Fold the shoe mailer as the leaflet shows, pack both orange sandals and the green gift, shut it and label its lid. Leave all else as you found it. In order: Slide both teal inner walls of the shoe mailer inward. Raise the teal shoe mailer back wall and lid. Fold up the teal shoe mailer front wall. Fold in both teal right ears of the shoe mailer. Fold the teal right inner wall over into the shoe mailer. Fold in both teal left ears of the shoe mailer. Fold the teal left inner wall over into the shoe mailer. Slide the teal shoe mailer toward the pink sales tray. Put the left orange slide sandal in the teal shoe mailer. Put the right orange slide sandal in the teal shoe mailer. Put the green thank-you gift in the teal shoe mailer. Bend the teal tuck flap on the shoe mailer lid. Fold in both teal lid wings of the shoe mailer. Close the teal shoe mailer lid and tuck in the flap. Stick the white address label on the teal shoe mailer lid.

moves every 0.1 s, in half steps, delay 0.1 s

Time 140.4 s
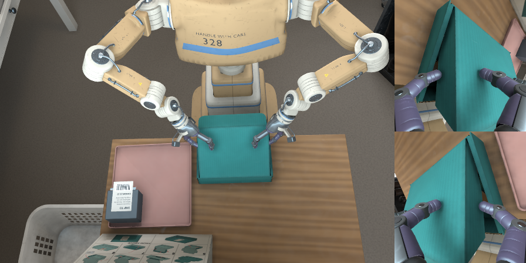C565 R473822382547583469427556539059t500462637i500538638e397735423 L527822382453583470426444462060t500538637i500462638e607741420

R455486516504510484500e435524538 L523498522t500498500
R448474535525526473500e417530554 L519498521500500498500t500497500
R460466554552542463500t500499500i500501500e427522556 Li500501500
R481454559568552459500t500499501e449508547 Lt500497500i500498500
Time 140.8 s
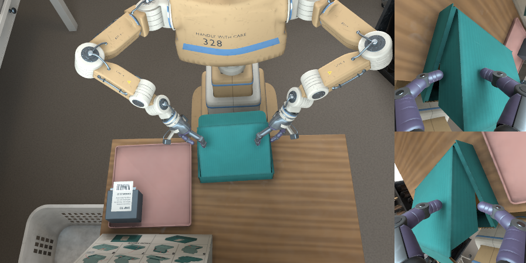C565 R466819386553580471437560549055t500464636i500535637e385738431 L530822385453583470426445462057t500539637i500465637e610741422

R500444558572556458500 Lt500497500
R519436548572556458500 L503500503
R536436538572554460500 Lt500496500
R567458521552536480500
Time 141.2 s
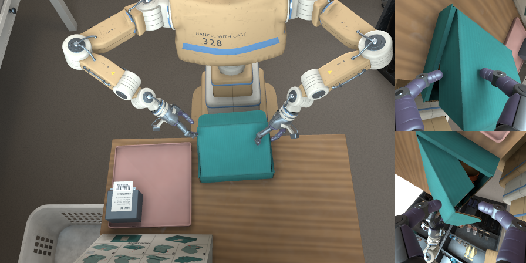C565 R466808398568572485482537591057t500462637i500536637e375740440 L530822385453583470426445462059t500539637i500464637e610740422

R599486510528516503500 Lt500495499
R619504502513504515500e609468407
R621508503508502518500e624468415
R619508502508502518500e635470428 Lt500496499
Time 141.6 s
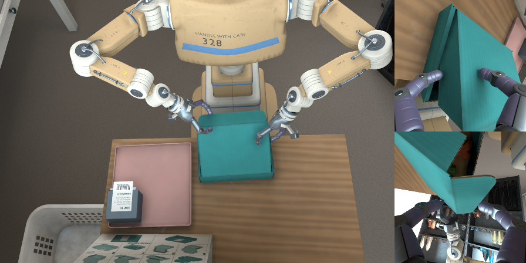C565 R484804400568573491500512599057t500462637i500536637e388737429 L530822385453583470426445462058t500538637i500464637e610740422

R616508504506502518500e641476444
R617508502506502518500e646482460
R613508503508502518500e646488476 L503498503t500497499
R576512502514502512500 L521494499500494510500
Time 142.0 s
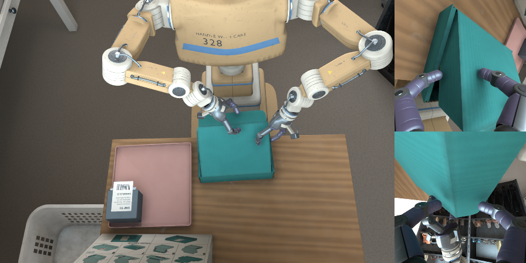C565 R506807400559581495499507600057t500462637i500536637e418731416 L530822385453583470426445462057t500537637i500464637e610740422

R532518504519502505500 L540486495502486525500
R504514501516502500500 L541478485513472530500t500498499
R496506501 L532474477529460526500t500502500
L526472471538456522500
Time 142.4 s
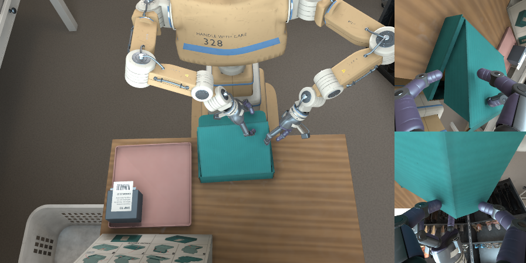C565 R520810401553585505501494600057t500462637i500537637e431733415 L537820383446578468439437452055t500534636i500464637e620744429

L526474471540454520500t500503501
R497500503 L520478468540454520500
L511484462540452520500
L506488458541452518500e480498481
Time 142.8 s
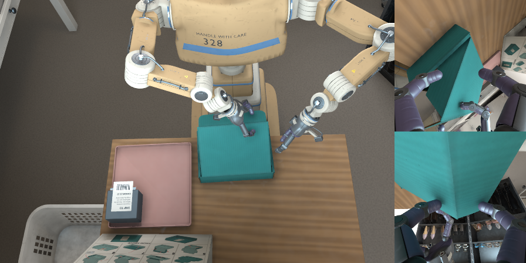C565 R519810400553585505501494600058t500462637i500537637e431734414 L542815378444578471465446423057t500537637i500464637e622744431

L504490458541454518500e479500478
L495496460540454520500e473508477
L487506462538454520500
Rt500501499 L480510462538454520500
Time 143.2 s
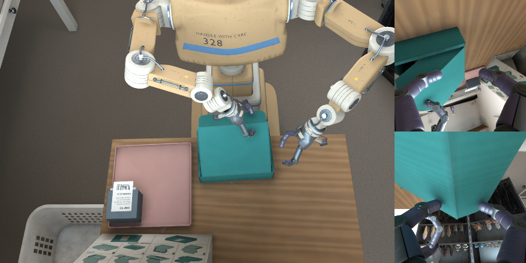C565 R519810400553585505501494600058t500462637i500537637e431734414 L543814369442577475502471404058t500538637i500464637e618744427

L478512464540452520500
L475514467541454518500
L472516471539454518500
L470518472538452520500
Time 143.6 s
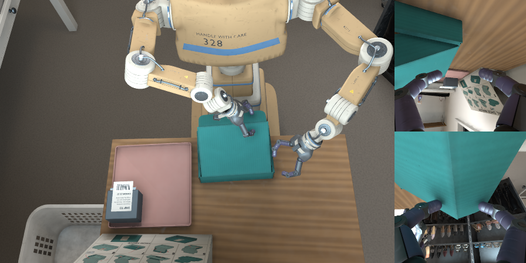C565 R519811400553585505501494600057t500463636i500537637e431734414 L539817359438575478540507409058t500538637i500464637e611749422

Rt500500501 L472518472538452520500
L471520474538452520500
L468520478538454520500
L468520480538454520500
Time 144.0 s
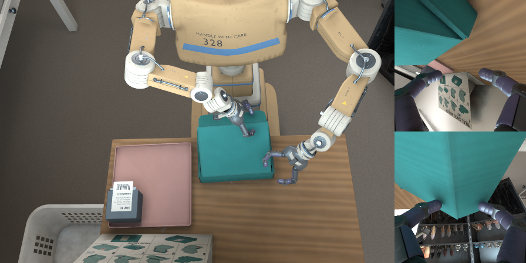C565 R519811400553585505501494600057t500463637i500537637e431734414 L533822353435573478565539435058t500538637i500464637e603756418

L466522479538454520500
L455532499526468513500
L443544523509486504500
R500506502484498500500 L456534535
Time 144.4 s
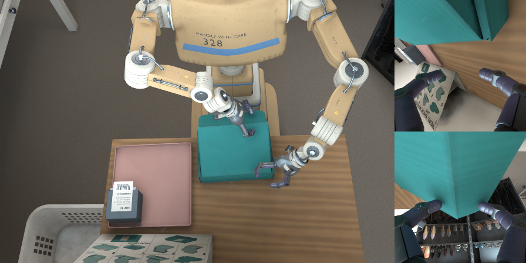C565 R519811400553585505501494600057t500463637i500537637e431734414 L525828349432570477573560469058t500538637i500464637e596764416

R499516498463500501500t500500499 L477520534
R499522494452500501500 L495504521
R498526489455500499500t500499500i500500501
R498528481463500499500t500500501i500499501 L499498504
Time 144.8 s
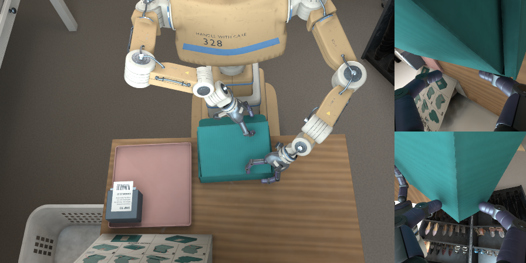C565 R519813400553585491500510599058t500463636i500538637e431733415 L519833355433570476574561470058t500538637i500464637e597769417

R496528476475500500500
R498524473485500501500
R498520473i500496500
R498522481494502499500
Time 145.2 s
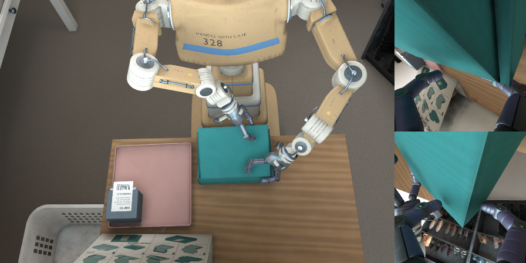C565 R519819394553580472500533594061t500463637i500541638e433737414 L519833355433570476574560470058t500538637i500464637e597769417

R497528489492502500500i500493500e505520497
R496530499492500500500i500492500e507518498 Lt500499500
R499526506496500499500i500491500
R499520512508500500500i500491500
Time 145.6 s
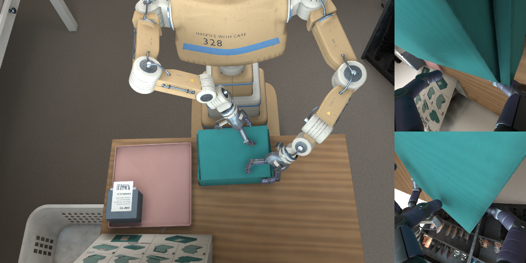C565 R519824392552579469500536593062t500463637i500541637e434740413 L519833355433570476574560469058t500538637i500464637e596768417

R499514514521502499500i500492500
R491512518533502500500i500491499
R484510525543500500500i500490498
R484510525549500500500t500504499 Lt500499499
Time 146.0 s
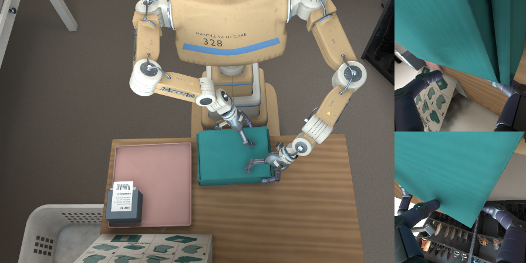C565 R519829395553582479500525597061t500460637i500538638e433743413 L519833355433570476573560469058t500538637i500464637e597768417

R491514520549500500500i500498499
R497516514541500500500i500504500
R500516510529500499500t500502500i500506501
R498512508516500500500
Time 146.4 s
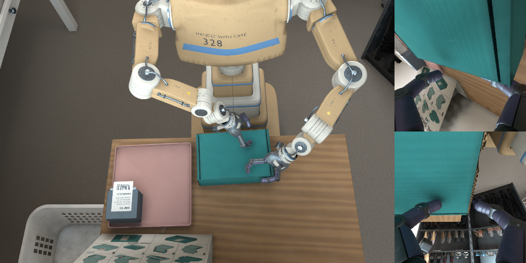C565 R517832399553585506501493600052t500463636i500532636e432748412 L519833355433570476574561470057t500537636i500464637e597769417

Lt500500501
hold
hold
R477474511492504506500t500502502 L509476496485512494500
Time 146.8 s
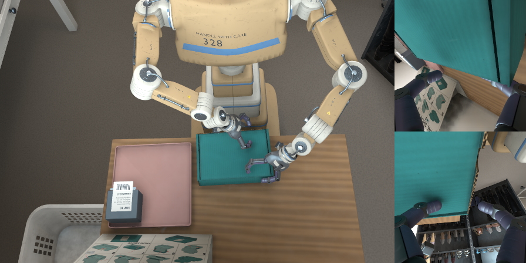C565 R517832399553584510501488599057t500463635i500536637e432749412 L519833355433570476574561470057t500537637i500464637e597769417

R457440508479508511500 L521454489470524487500
R441422498470510511500t500499501e453418513 L532444487463530483500
R425432496470510513500e452422519 L537448493463530483500
R416446492470510513500t500498500e449436523 L542452496463530485500
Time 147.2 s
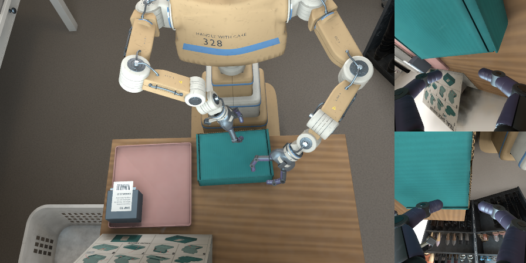C565 R509823399548588495506502600055t500464637i500537637e426738414 L523826353435571473572548449057t500537637i500464637e600763417

R410452490468510513500e451448525 L548458499463530483500
R408462490468512513500e450454527 L550464506463530483500
R412468491470510513500 L549470510465528485500
R444480494482506508500 L531482508480518491500
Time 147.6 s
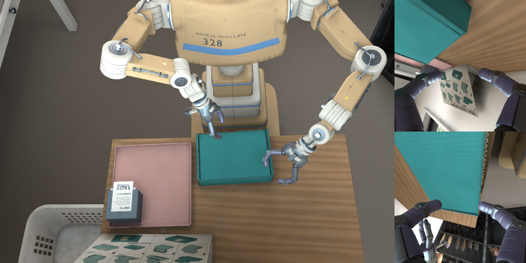C565 R488812396538587469513528595057t500462637i500537637e414726419 L535817353437570467560518422057t500537637i500464637e609756421

L510492502493506496500
R496498501
R500498502500500502500 L498498501
hold
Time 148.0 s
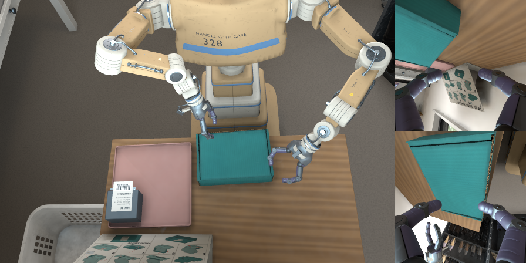C565 R483811395535586463514534593057t500462637i500537637e411723421 L537816353437570466557511418057t500537637i500464637e612754423

hold
L499496504
Rt500495504i500505504
Rt500483509i500517509
Rt500472509i500529509
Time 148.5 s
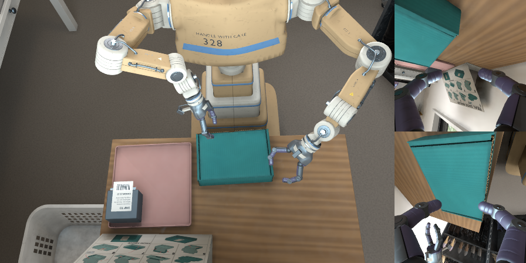C565 R483811395534586463514534593060t500461638i500538638e411723421 L538815353437570466557512419057t500537637i500464637e612754423

Rt500471505i500526506
Rt500482501i500516502
Rt500492499i500510499
Rt500497499i500505499
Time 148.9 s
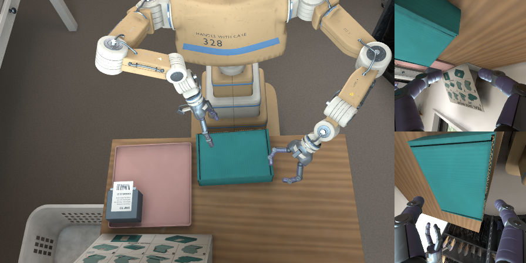C565 R483811395534586463514534593120t500430647i500567648e411723421 L538815353437570466557512419057t500537637i500464637e612754423

hold
R491498502498500500500t500505500i500495500
R460500496489498502500t500513500i500488500
R424502490483498502500t500512500
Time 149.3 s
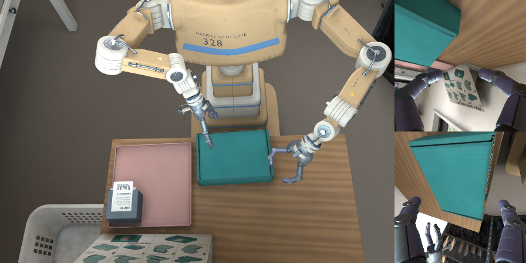C565 R482811395534586463514535593126t500427646i500572647e411723422 L538815353437570466557512419057t500537637i500464637e612754423

R405504485479498501500t500509499i500490499
R401504484479496503500t500506500i500490500e398534545
R403506484479496503500t500505500i500489500e400540556
R405504483477498503500t500506500i500488500
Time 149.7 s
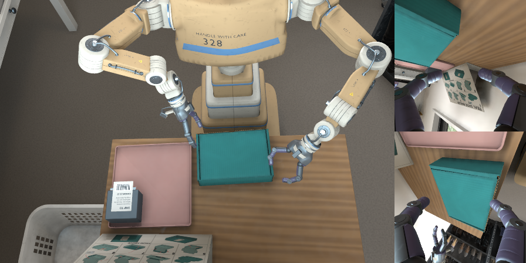C565 R464812391534581452511547587099t500441646i500557647e392728428 L537815353437570466557512419057t500537637i500464637e612754423

R407506483477498503500t500507500i500489500
R407506483479496503500t500507500i500489500
R408506481479496503500t500508500i500488500
R404506481477496503500t500508500i500489500
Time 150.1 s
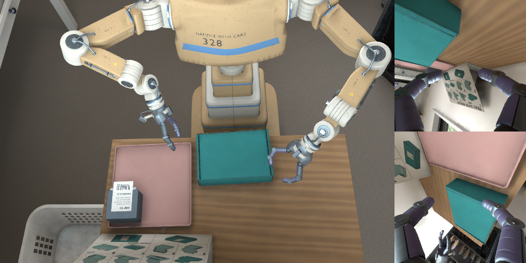C565 R445813387534573441508561579078t500449646i500544647e372740446 L537815353437570466557512419057t500537637i500464637e612754423

R404506481477496503500t500508500i500495500
R406506479477496503500t500508500i500496500
R407506477476496504500t500510500
R407508477476496504500t500505499i500489498
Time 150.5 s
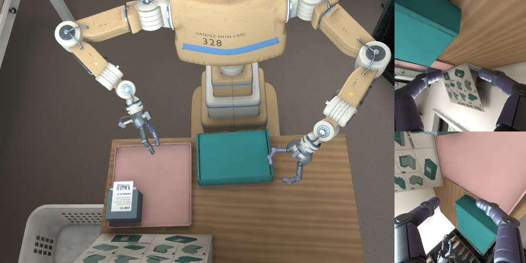C565 R427815383535565432506571570060t500458646i500535647e361751467 L537815353437570466557511419057t500537637i500464637e612754423

R409510476477498503500t500504500i500499500
R412512474477498503500
R415516467477496503500
R424518465479496503500
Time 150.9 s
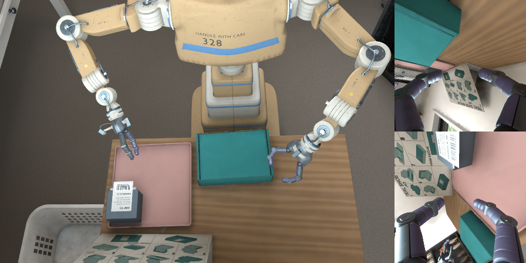C565 R404817376535552422502583556048t500466646i500531647e359754477 L537815353437570466557511419057t500537637i500464637e612754423

R456512477487498503500
R485504492494500501500
hold
hold
